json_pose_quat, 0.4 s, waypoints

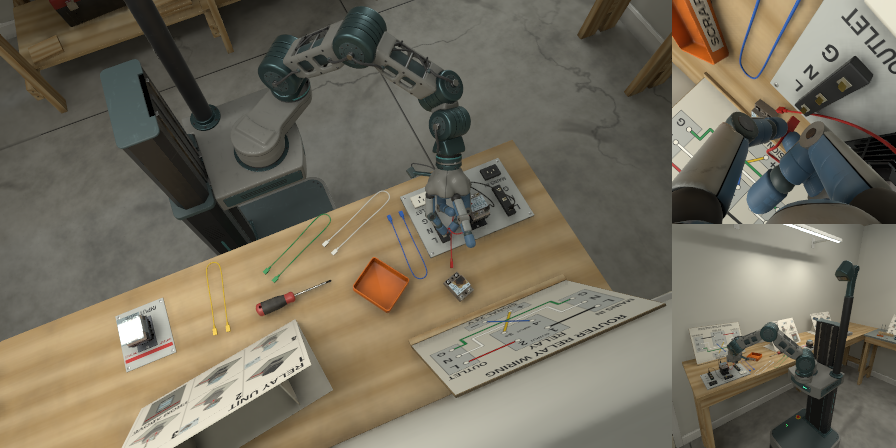R 418 -426 930, -23 -65 -72, 97 -18 -15, 0, tips 0 -8 158, -24 0 99, 0 11 156, -126 0 136. Base. Camera 77 -739 1996, 8 38 -92, 93 -37 -7
{"arm": {"position": [0.418, -0.426, 0.930], "rotation": [0.179, 0.696, 0.615, -0.325], "gripper": 0.000, "thumb": [0.000, -0.008, 0.158], "index": [-0.024, 0.000, 0.099], "middle": [0.000, 0.011, 0.156], "ring": [-0.126, 0.000, 0.136]}, "base": [0.000, 0.000, 0.000]}

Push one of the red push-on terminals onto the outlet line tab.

{"arm": {"position": [0.418, -0.425, 0.926], "rotation": [0.197, 0.700, 0.608, -0.318], "thumb": [0.000, 0.002, 0.152], "index": [-0.023, 0.000, 0.099], "middle": [0.000, 0.000, 0.150]}}
